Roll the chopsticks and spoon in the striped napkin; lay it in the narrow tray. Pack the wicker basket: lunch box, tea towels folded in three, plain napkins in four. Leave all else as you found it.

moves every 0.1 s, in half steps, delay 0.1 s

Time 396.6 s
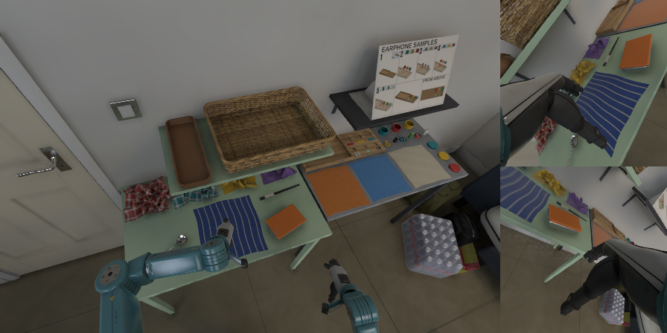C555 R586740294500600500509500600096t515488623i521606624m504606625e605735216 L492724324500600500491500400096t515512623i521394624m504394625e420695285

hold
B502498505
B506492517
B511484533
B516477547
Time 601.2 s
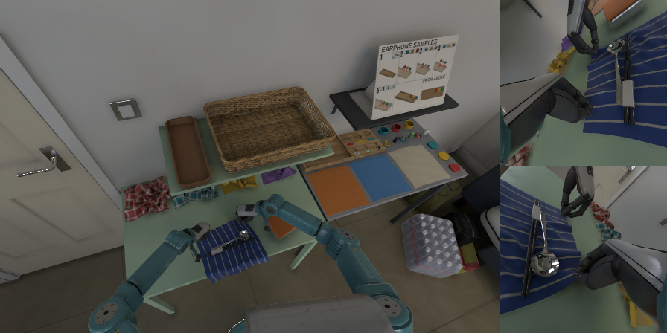C555 R509770364496600500404496528000t516545622i522555625m505553623e592712318 L466770343501600502451502413000t514459624i522451625m504450625e422700261

L500498502500514500500t500509500i501489502m500491501
L500498500500518500500t501504500i501492500m500496500
L498500500500522500500t501507500i500488501m500493500
L500500500502524500500t501501500i500493500m500498500
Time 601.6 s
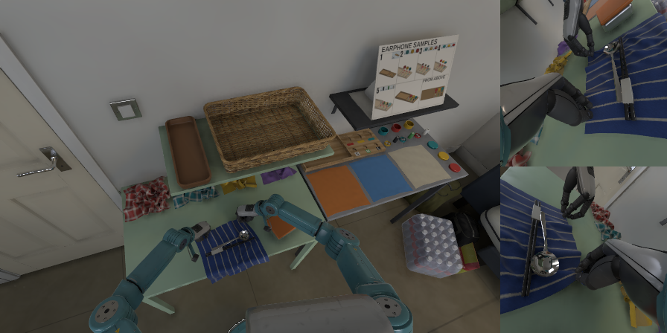C555 R509770364496600500404496528000t516545622i522555625m505553623e592712318 L466769343501600502442502418006t514465624i522445627m504444625e422700262

L500498502502526498500t500506500i499492499m500493500
L500498500500526498500t500503500i499498499m500496500
L498498502500526500500t500507500i499495499m500493500
L498500500500526500500t501503500i500497500m500497500
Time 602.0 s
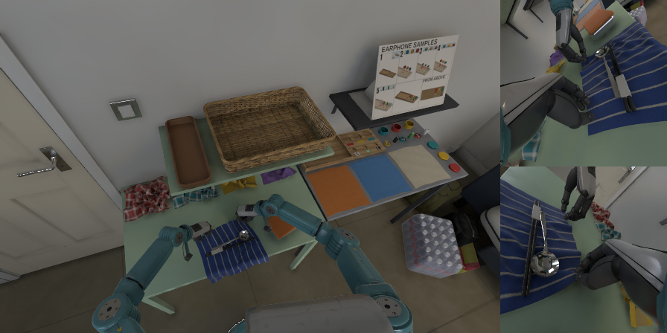C555 R509770364496600500404496528000t516545622i522555625m505553623e592712318 L466769344503600502428504430017t514469624i522437626m504438625e424700263

L500500502500524500500t501505500i500495499m500494500
L498500500500522500500i500497500m500497500
L498498502500518500500t500505500i500495500m500494500
L498500500500514500500
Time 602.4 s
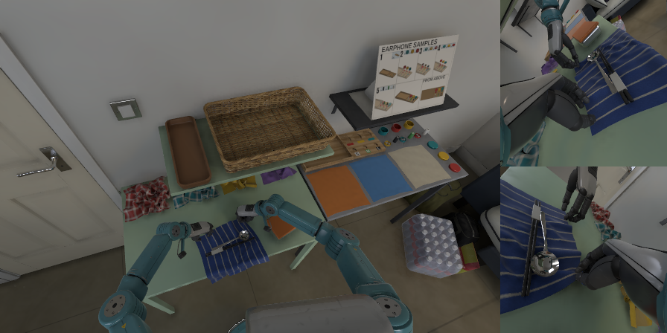C555 R509770364496600500404496528000t516545622i522555625m505553623e592712318 L465769344503600502417504444027t515474624i521432625m504432625e427701266

L500500500500510500500t500505500i500495500m500495500
L500500500500506500500
L500504500
L498508500
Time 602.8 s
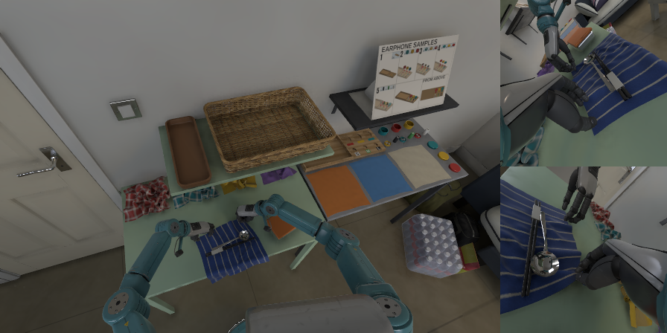C555 R509770364496600500404496528000t516545622i522555625m505553623e592712318 L465769344504600502413504451038t515479624i521427625m504427625e428701267

L500512500
L500512500
L500510500
L500508500
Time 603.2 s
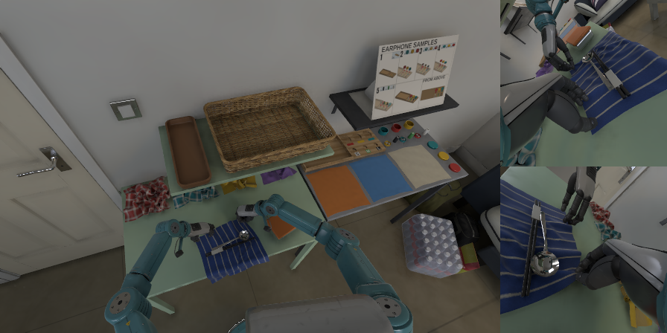C555 R509770364496600500404496528000t516545622i522555625m505553623e592712318 L465771344504600502413504451039t515480624i521426625m504426625e429702268

hold
L500504500t500501501
hold
hold
Lt500499500i500501500
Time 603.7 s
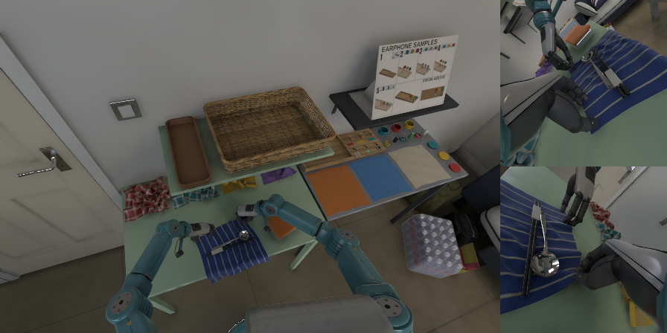C555 R509769364496600500404496528000t516545622i522555625m505553623e592712318 L465772344503600502413504451040t515480624i521426625m504426625e430703268

L500504498500502500500t500494499i500504500m500502500
Lt500489498i500507499m500503499
L500504500t501488498i500507499m500504499
Lt500493499
Lt500499500i500501500m500502500
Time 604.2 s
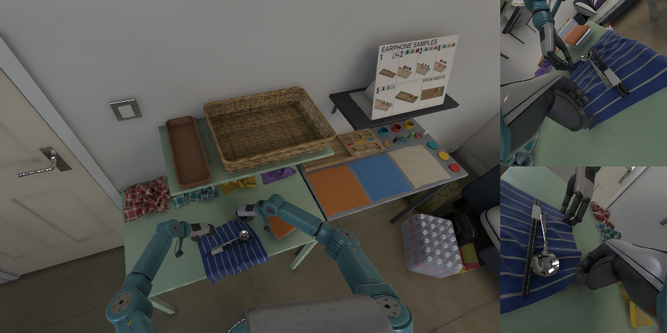C555 R509770364496600500404496528000t516545622i522555625m505553623e592712318 L465772344503600501412503452026t516472623i521432625m504429624e430703268

Lt500502501
Lt500503501
Lt499505502i500498501m500499501
Lt500502501i500499501
Lt500497500i500502500m500501500
Lt501491498i499507498m500504499
Lt501489497i499508498m500505499
